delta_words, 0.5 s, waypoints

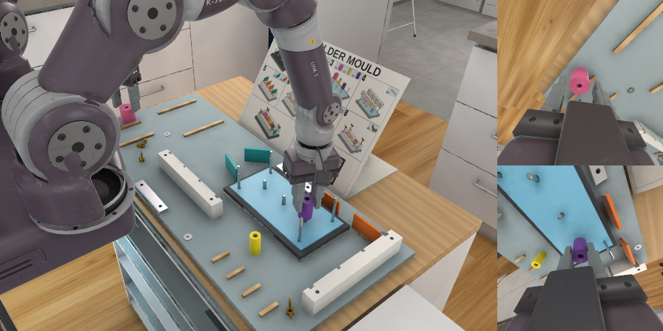R 115 599 666, -1 100 0, 97 0 26, 29. L -344 621 1100, 0 100 0, 92 0 -40, 52. Base. Camera 687, 0 61 80, 100 0 0

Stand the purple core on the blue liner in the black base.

R down 18 tipaway 0 close 10 L down 18 tipaway 0 close 1 B500500500
